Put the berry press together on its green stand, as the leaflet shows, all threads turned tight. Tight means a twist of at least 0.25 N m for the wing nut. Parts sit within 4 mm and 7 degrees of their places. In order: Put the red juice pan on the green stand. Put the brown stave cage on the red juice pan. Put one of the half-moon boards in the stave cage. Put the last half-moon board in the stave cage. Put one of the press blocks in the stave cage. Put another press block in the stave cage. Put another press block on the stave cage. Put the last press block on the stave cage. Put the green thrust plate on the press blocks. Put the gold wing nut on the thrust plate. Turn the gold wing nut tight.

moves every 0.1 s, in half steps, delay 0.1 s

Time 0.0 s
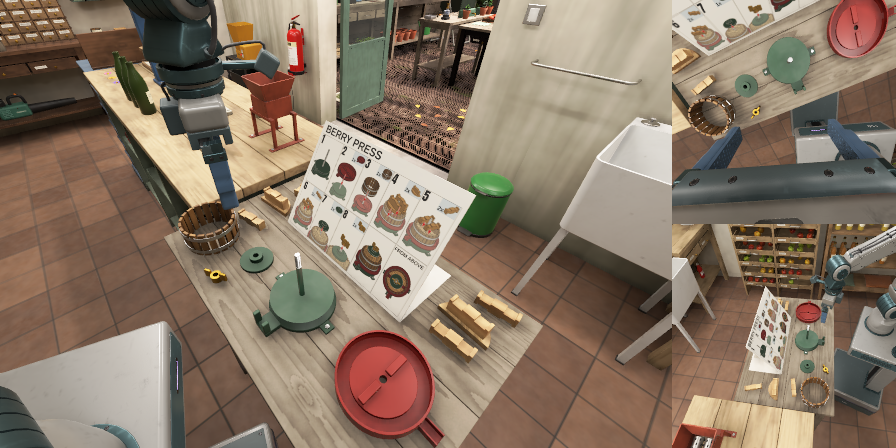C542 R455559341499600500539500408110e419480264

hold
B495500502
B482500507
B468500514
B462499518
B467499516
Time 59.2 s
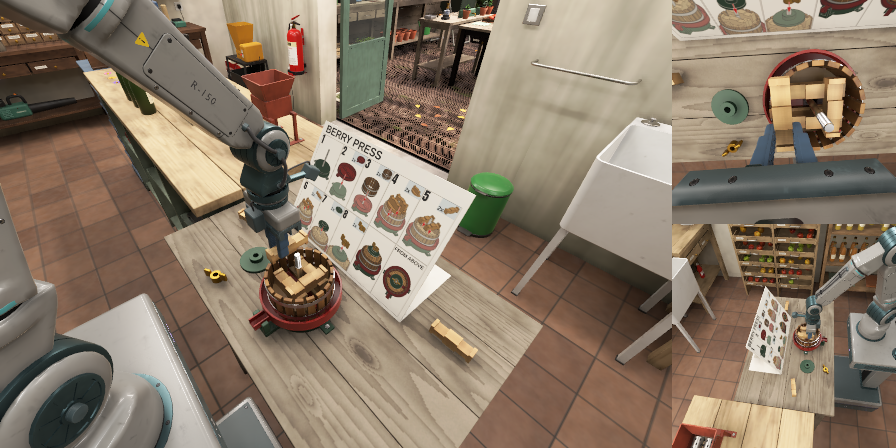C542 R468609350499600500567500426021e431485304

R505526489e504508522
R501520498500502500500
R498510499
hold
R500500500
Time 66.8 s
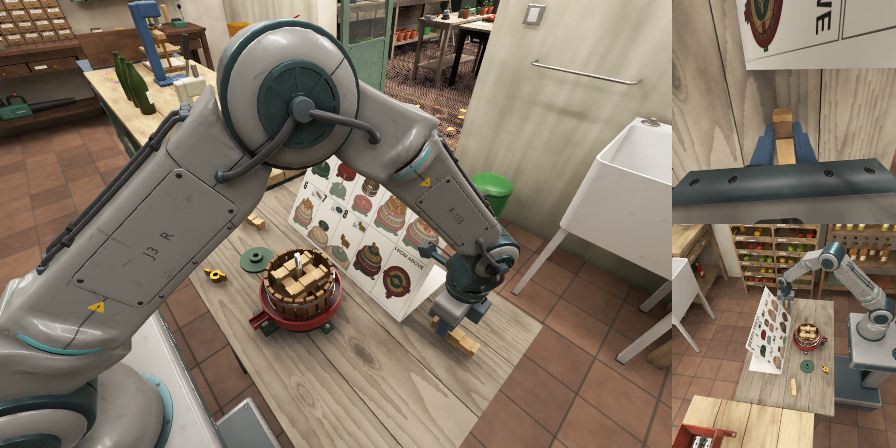C542 R550634324499600500574501568021e486516310

R460408516
R438416525
R422430531
R414442535500500500500
R409452536
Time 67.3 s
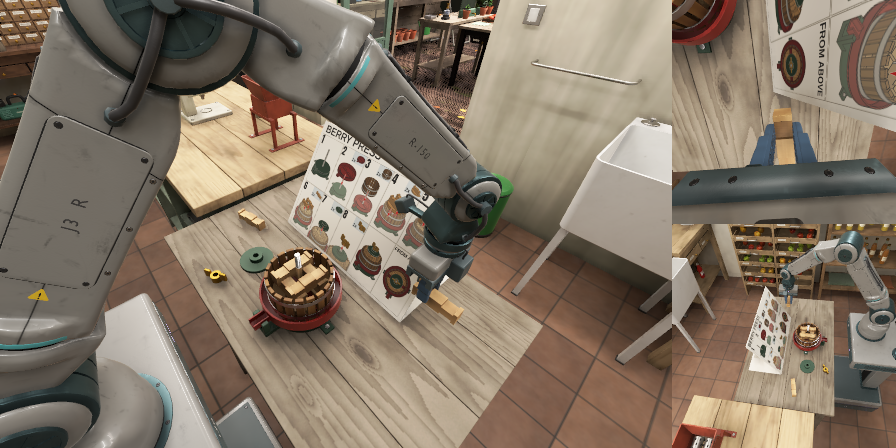C542 R538612329500600500574500568021e470501307

R405458538
R402464539e427464493
R402464539
R401464540500502500500
R402466539
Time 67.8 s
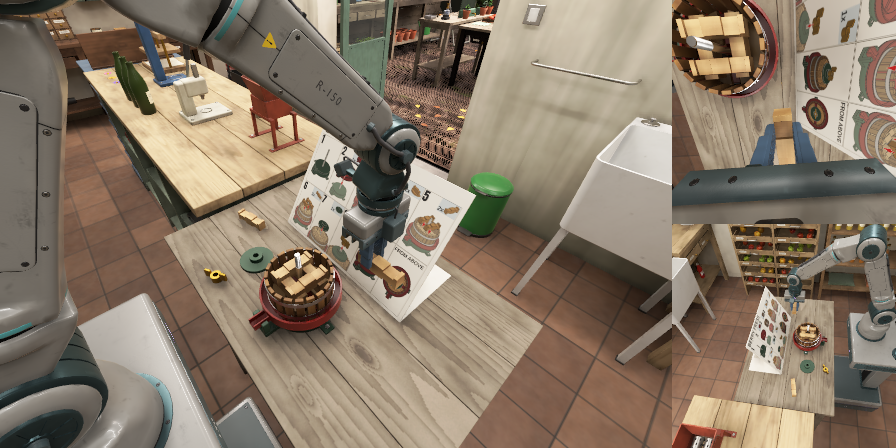C542 R510600341500600500574500567021e450490305

R402474539
R401486540
R409508536
R426530529
R451552522
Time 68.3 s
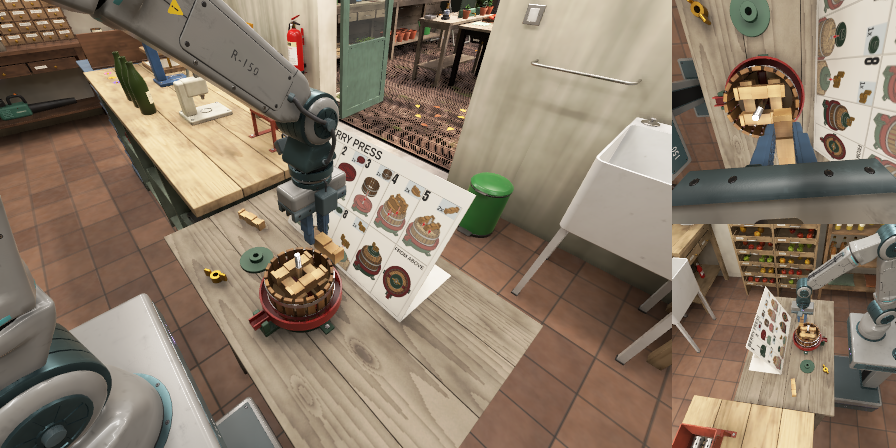C542 R487596350501600500574500567021e437485300

R472566512
R487560505
R496542502500502500500
R498522499
hold
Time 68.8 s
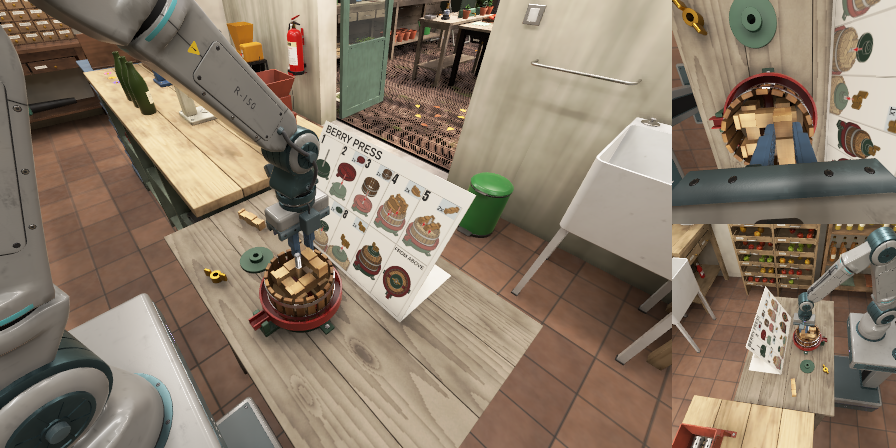C542 R479610353500600499575500566021e439487307

hold
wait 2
R502502501
R502506501
R500510500
R500512500
